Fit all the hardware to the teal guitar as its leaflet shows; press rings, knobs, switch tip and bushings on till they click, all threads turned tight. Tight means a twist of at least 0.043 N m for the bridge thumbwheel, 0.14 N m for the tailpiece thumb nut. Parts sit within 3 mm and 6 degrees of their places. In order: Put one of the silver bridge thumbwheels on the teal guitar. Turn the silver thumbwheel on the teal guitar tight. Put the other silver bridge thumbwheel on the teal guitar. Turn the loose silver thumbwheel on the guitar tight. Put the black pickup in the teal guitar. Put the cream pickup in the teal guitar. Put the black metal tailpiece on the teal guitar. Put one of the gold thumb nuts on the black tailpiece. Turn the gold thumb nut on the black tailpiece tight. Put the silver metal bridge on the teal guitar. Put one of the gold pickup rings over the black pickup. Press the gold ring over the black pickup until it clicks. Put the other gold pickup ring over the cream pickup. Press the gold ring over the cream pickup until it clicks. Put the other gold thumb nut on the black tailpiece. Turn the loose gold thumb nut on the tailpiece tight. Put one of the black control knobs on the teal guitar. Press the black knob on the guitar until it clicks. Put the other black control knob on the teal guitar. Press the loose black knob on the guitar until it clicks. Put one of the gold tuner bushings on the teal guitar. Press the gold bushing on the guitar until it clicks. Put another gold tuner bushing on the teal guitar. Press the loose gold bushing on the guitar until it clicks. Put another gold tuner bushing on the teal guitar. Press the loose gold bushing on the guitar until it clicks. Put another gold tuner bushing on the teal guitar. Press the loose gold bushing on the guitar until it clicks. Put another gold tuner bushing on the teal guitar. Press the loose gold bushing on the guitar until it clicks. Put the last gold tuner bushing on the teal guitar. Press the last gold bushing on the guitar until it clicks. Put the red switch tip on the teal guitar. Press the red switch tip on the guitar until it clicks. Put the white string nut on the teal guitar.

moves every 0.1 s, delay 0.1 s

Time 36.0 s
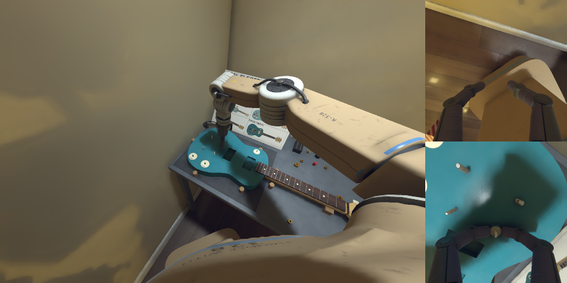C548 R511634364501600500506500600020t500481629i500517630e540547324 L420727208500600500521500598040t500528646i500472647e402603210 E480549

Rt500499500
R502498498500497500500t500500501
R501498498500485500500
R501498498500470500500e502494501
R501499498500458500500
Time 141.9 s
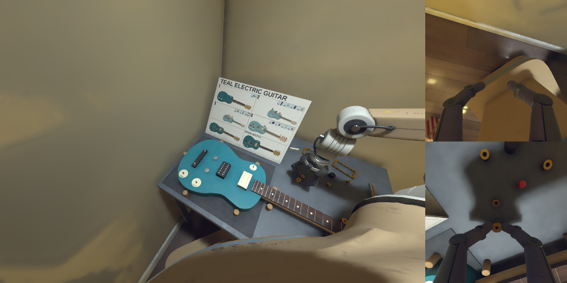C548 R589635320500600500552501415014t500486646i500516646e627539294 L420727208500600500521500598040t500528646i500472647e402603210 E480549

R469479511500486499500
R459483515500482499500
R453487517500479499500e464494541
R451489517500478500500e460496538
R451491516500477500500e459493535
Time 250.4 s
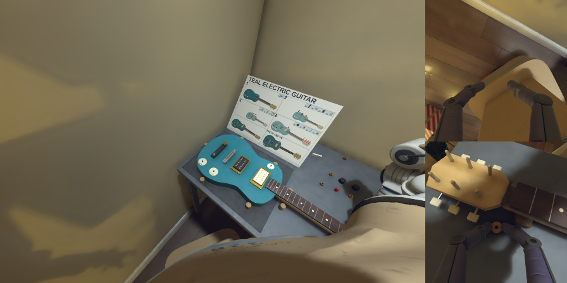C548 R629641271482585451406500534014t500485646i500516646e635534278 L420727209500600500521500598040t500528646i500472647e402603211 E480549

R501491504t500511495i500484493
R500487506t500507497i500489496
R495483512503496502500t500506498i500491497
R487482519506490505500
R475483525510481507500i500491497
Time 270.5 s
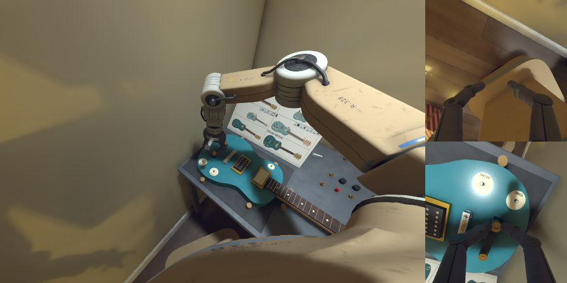C548 R501626345500600501417500555014t500485646i500515646e547535326 L420727208500600500521500598040t500528646i500472647e403603210 E480549

R500498500500550500500e497499498
R500498500500544500500
R501498499500531501500t500511496i500485494
R501498500501515501500t500501500i500499500
Rt500498500i500502500
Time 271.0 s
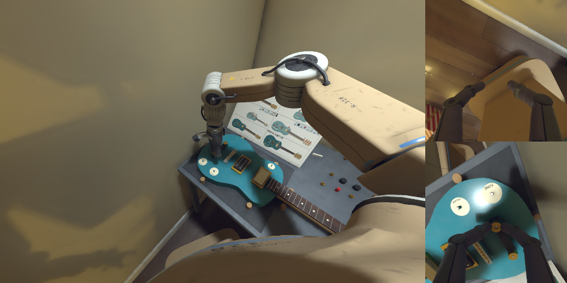C548 R501626345500600501468499595016t500484646i500516646e547536327 L420727208500600500521500598040t500528646i500472647e402603210 E480549

R501499499500500500500t500496500i500504500
R501499499t500496499i500504499
Ri500503500
Ri500502500
Rt500499500i500502500
R501499499500492500500
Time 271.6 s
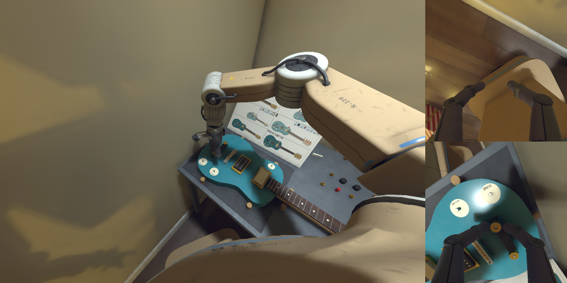C548 R501626345500600500468499595025t500479646i500520646e547536327 L420727208500600500521500598040t500528646i500472647e402603210 E480549

R501499499500477500500i500501500
R501499499500462500500
R501498499500452500500e495488499
R501498499501449500500
R501498499501447500500
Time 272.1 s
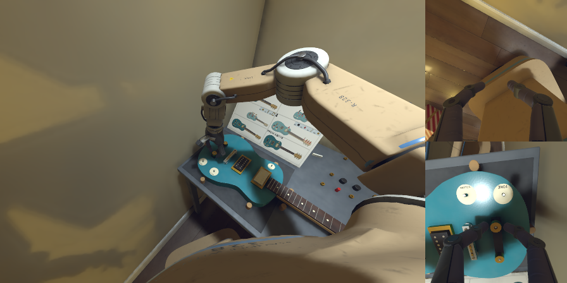C548 R501626345500600501420499560026t500478646i500521646e546532326 L420727208500600500521500598040t500528646i500472647e403603210 E480549

R502500499500446500500
R501499500500446500500
R501499499500446499500
R501498499500446499500
R501498499500446500500e498498499
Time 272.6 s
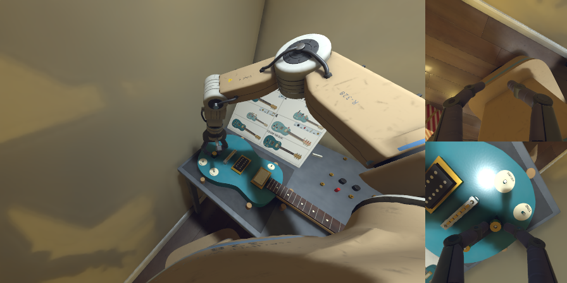C548 R501627345500600501406500466026t500478646i500521646e544527325 L420727208500600500521500598040t500528646i500472647e403603210 E480549

R501498499500446500500
R502499499500447500500e501501501
R502499499500446500500e501503501
R502499499500447500500e501504501
R501499499500446500500
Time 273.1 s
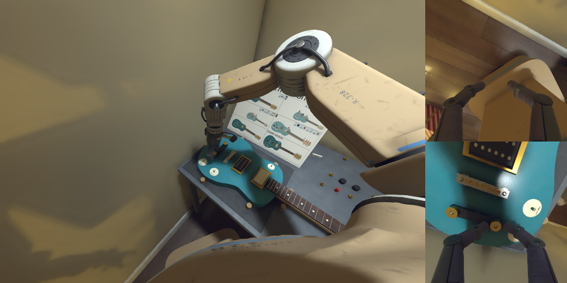C548 R501627345500600500478500402026t500478646i500521646e545528325 L420727208500600500521500598040t500528646i500472647e403603210 E480549

R501499500501445500500e498499499
R501499500501446500500e499501500
R501499499500447500500e499501500
R501498499500447500500e499501500
R501499499500446500500e499502500
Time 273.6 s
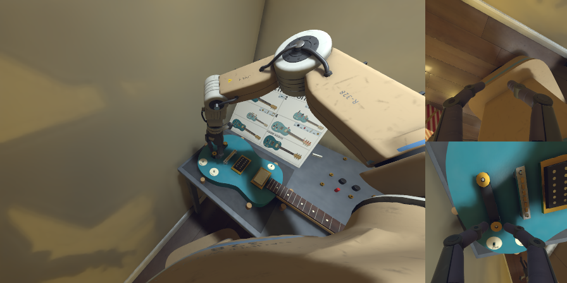C548 R501627345500600500570500429026t500478646i500521646e544527325 L420727208500600500521500598040t500528646i500472647e403603210 E480549

R501499499500446500500e499502500
R501499499500447500500e499501500
R501498500501447500500e499501500
R501498500501447500500e499500500
R501499499500446500500e497500499
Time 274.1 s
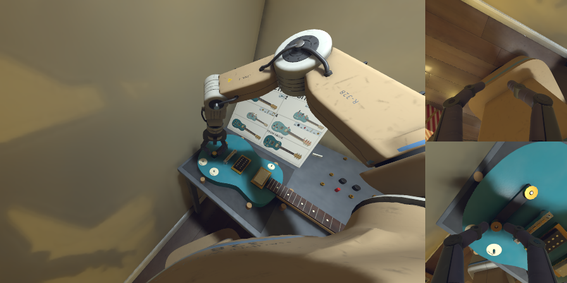C548 R501627345500600500598500521026t500478646i500521646e544527325 L420728208500600500521500598040t500528646i500472647e403603210 E480549

R501499499500450500500e498503499
R501498499500456500500
R501499499500469500500
R501498499500486500500
R501499499
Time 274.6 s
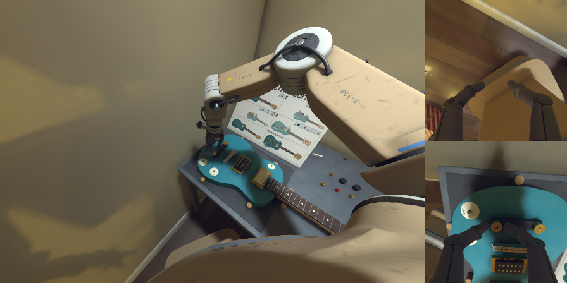C548 R501626345500600500557500582026t500478646i500521646e544526325 L420727208500600500521500598040t500528646i500472647e402603210 E480549

hold
R501499499500500500500
Rt500504500i500496500
hold
Rt500504500
Rt500504500i500496500
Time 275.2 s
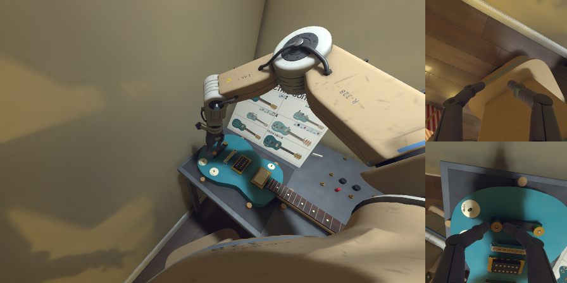C548 R501626345500600500556500583020t500482646i500518646e543526325 L420727208500600500521500598040t500528646i500472647e402603210 E480549

Rt500504500i500501500
Rt500501500i500499500
Rt500507497i500488496
Rt500514494i500476490
Rt500519491i500470485
hold
R501498499500508500500t500520491
R501498499500523500500
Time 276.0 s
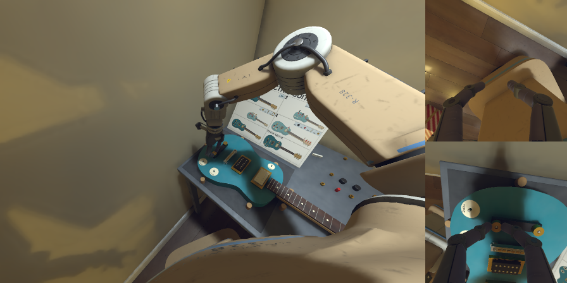C548 R501626345500600500560500580015t500485645i500516646e544526325 L420727208500600500521500598040t500528646i500472647e403603210 E480549

R501499499501537501500
R501499499501548501500i500471486
R501498499500552500500
R501499499499553500500
R501499499500554500500
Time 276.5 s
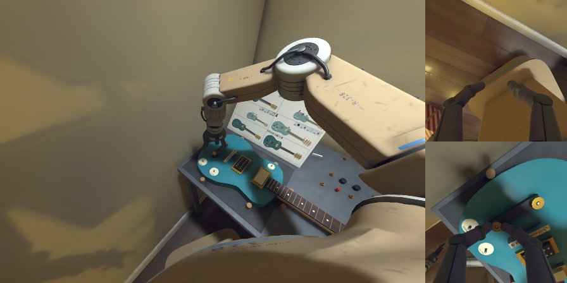C548 R501626345500600500600500507014t500486645i500516646e546531326 L420727208500600500521500598040t500528646i500472647e402603210 E480549

R502498499500553500500
R502499499500553501500
R501499499500554501500e501505501
R501499499500555500500e497499499
R501499499500554500500
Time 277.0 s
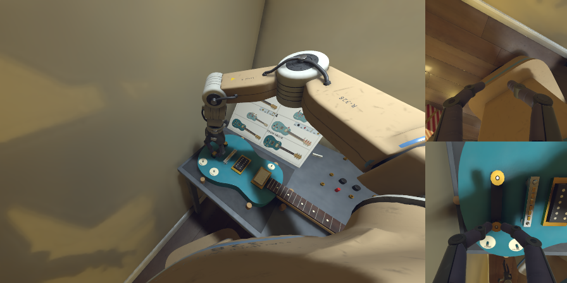C548 R501626345500600500560501420014t500485645i500515646e547535326 L420727208500600500521500598040t500528646i500472647e403603210 E480549

R501499498500554500500e498499499
R501498498500555500500
R501498498500553500500e497500500
R501499499500553501500e498498501
R501499499500553501500e499498500
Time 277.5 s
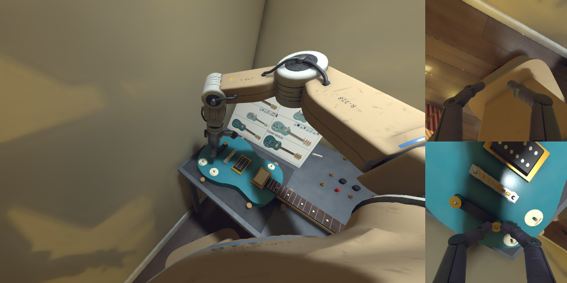C548 R501626345500600501466501406014t500485646i500515646e547535326 L420727208500600500521500598040t500528646i500472647e403603210 E480549

R501499498500554501500e499501501
R501499498500554500500e498502499
R500499499500553500500e497502498
R500499499500553501500e498500500
R500499499500555501500e498500500
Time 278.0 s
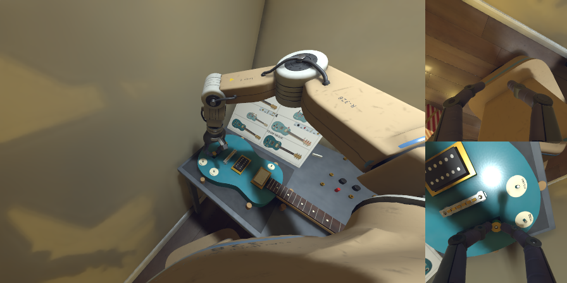C548 R501626345500600501403500477014t500485646i500515646e547535326 L420727208500600500521500598040t500528646i500472647e403603210 E480549

R500499499500555501500e498501500
R500499499500553501500e498502501
R500499499500554501500e499502500
R500499499500555501500e498501501
R500499499500551501500
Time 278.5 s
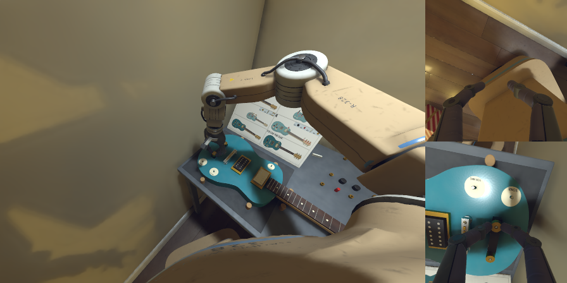C548 R501626345500600501429499570014t500485646i500515646e547535327 L420727208500600500521500598040t500528646i500472647e403603210 E480549

R501499499500544500500
R501499499500531500500t500510496i500486494
R501499499500515500500t500499500i500499500
Rt500498500i500502500
Rt500496500i500503500
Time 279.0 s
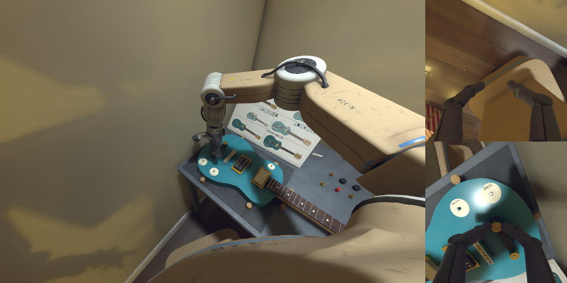C548 R501626345500600500468500595017t500483646i500517646e547537327 L420727208500600500521500598040t500528646i500472647e402603210 E480549

Rt500496500i500503500
Rt500497500
Rt500498500
Rt500499500i500501500
R501498499500491500500t500499500i500502500
R501498499500477500500t500499500e497492499
